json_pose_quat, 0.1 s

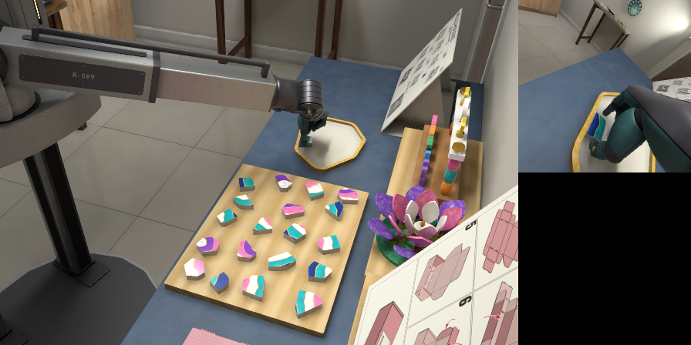R 510 600 832, -1 2 -100, -34 94 2, 26, tips 15 16 122, 15 79 123, 7 34 83, -8 30 74, -18 31 67. Base. Camera 1086 -518 1682, -43 65 -62, 83 55 0
{"arm": {"position": [0.510, 0.600, 0.832], "rotation": [0.001, 0.175, -0.985, -0.009], "gripper": 0.026, "thumb": [0.015, 0.016, 0.122], "index": [0.015, 0.079, 0.123], "middle": [0.007, 0.034, 0.083], "ring": [-0.008, 0.030, 0.074], "little": [-0.018, 0.031, 0.067]}, "base": [0.000, 0.000, 0.000]}

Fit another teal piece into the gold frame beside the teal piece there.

{"arm": {"position": [0.515, 0.590, 0.844], "rotation": [0.001, 0.168, -0.986, -0.009], "gripper": 0.030, "thumb": [0.015, 0.013, 0.122], "index": [0.014, 0.082, 0.123], "middle": [0.007, 0.035, 0.086], "ring": [-0.008, 0.031, 0.077], "little": [-0.018, 0.032, 0.069]}}
